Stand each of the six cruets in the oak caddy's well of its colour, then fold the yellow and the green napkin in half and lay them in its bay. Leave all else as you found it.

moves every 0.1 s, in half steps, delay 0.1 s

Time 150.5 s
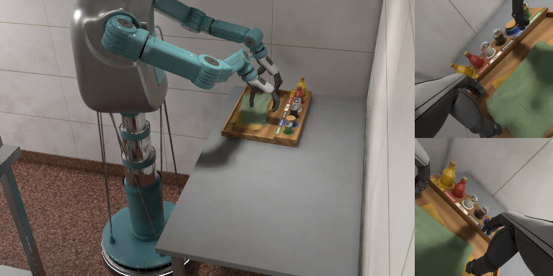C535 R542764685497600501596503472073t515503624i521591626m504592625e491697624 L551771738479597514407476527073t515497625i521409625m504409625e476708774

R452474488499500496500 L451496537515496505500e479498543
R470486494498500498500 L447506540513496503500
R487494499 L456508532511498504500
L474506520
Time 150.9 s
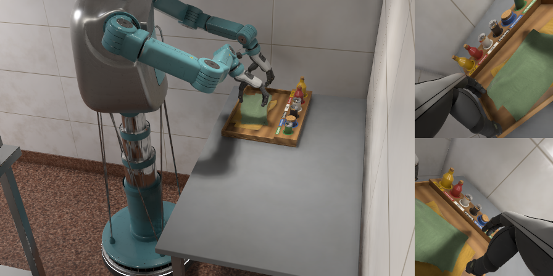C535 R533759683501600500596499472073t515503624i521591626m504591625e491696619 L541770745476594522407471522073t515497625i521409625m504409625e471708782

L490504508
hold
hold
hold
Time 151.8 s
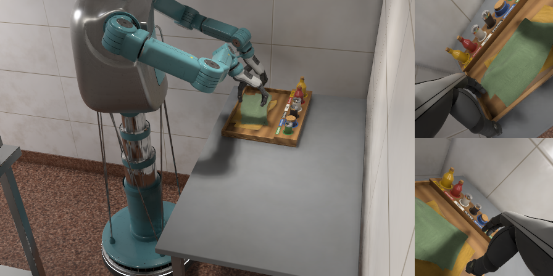C535 R533759683500600500596500472073t515503624i521591626m504591625e491696620 L536777748475594524407469522073t515497625i521409625m504409625e468711783

L494528501
L500516500
L500506500
hold
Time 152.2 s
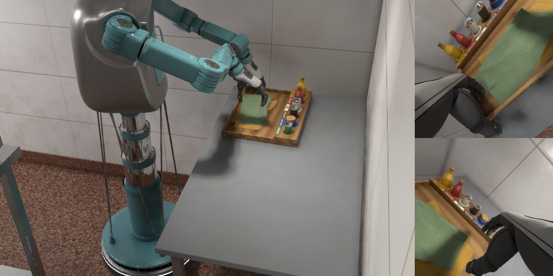C535 R533759683500600500596500472073t515503624i521591626m504591625e491696620 L535780748475594525407470522073t515497625i521410625m504409625e467712782

hold
Li500500501
L494502501
L486502503
L476504503
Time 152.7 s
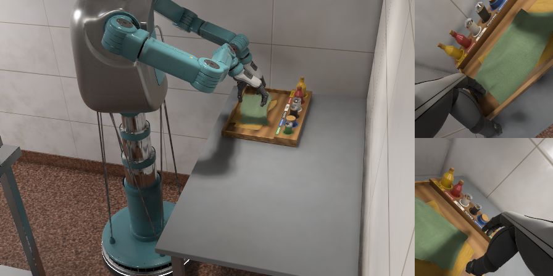C535 R533759682500600500596500472073t515503624i521591626m504591625e491696620 L534780748475594525407470522073t515497625i521409626m504409625e466712783

L472504504
L473504506
L473504506
L473504506i501501500
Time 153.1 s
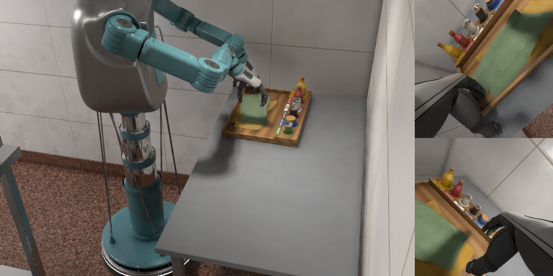C535 R533759682500600500596500472073t515503624i521591626m504591625e491696620 L529780749476594525407470522073t515497625i521409626m504409625e463713787

L473504506
L478504505
L486504503
hold
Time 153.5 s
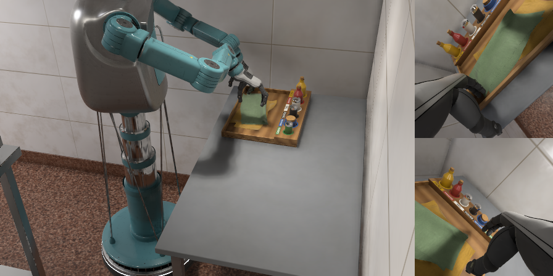C535 R533759682500600500596500472073t515503624i521591626m504591625e491696620 L525780749476594525407470522073t515497625i521409626m504409625e460713789

hold
Li500501499
hold
hold
L500502500
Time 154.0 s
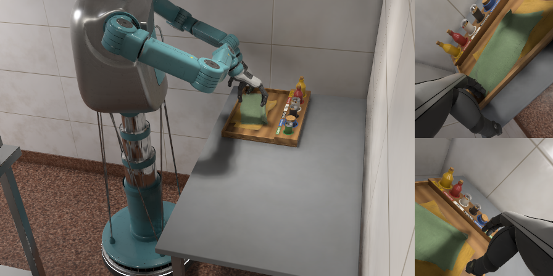C535 R533759682500600500596500472073t515503624i521591626m504591625e491696620 L525781749475594525407470522073t515497625i521410625m504409625e460713789

R498500498 L500498500
R492494491500498502500 L500484500498500500500i500500501
R482486481500496502500 L500466502493500497500
R471476469501492504500 L500440502489500496500
R463470459501490506500 L500422500487500495500e495468536
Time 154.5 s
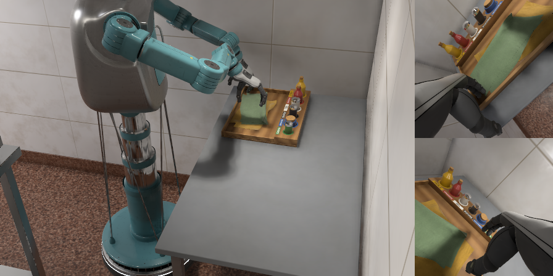C535 R531757680499600500597501474073t515503624i521591626m504591625e490695614 L525776749476595522407471523073t515497625i521409625m504409625e459711792

R455464450501488506500 L504408491486500493500
R452462447502486508500 L505406485484500493500
R452462447502486508500 L505408476484500493500
R457464452501488506500 L507416474486500493500
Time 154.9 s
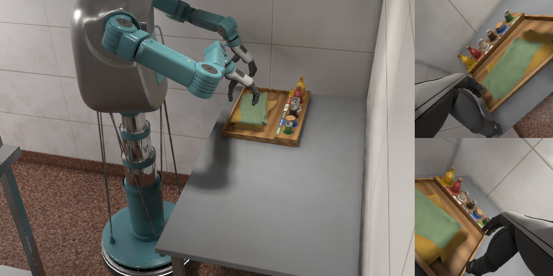C535 R521749670495600501598505483073t515503624i521591626m504591625e488691599 L526757747481598511406479526073t515497625i521410626m504409625e459705798

R465472460499492506500 L505434476489500494500
R476480472499494504500e491480467 L504452483491500496500
R487490486 L502476491
L502492498
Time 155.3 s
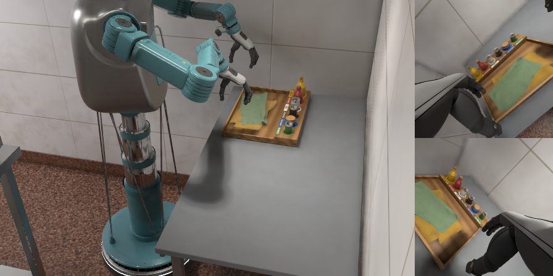C535 R514744662492600501599508489073t515503624i521591626m504591625e485688591 L527744742485599504405485527073t515497625i521410626m504409625e461702799

R500502500500500502500
L500500500
R500500500
hold
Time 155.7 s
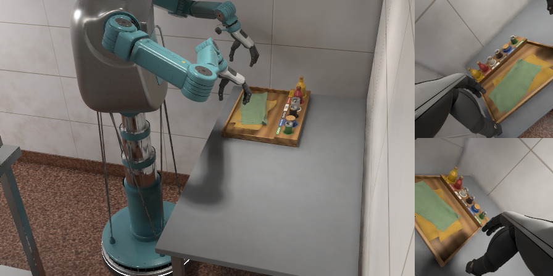C535 R514744662491600501599509489073t515503624i521591626m504591625e485688591 L527744742485599504405485527073t515497625i521410626m504409625e461702799

hold
hold
hold
hold
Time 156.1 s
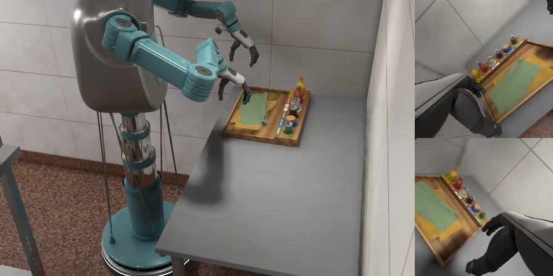C535 R514744662491600501599509489073t515503624i521591626m504591625e485688591 L527744742485599504405485527073t515497625i521410626m504409625e461702799

hold
hold
hold
hold
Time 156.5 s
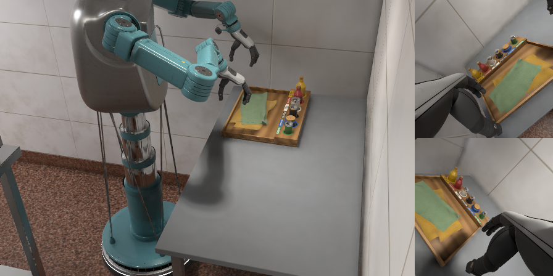C535 R514744662491600501599509489073t515503624i521591626m504591625e485688591 L527744742485599504405485527073t515497625i521410626m504409625e461702799

done
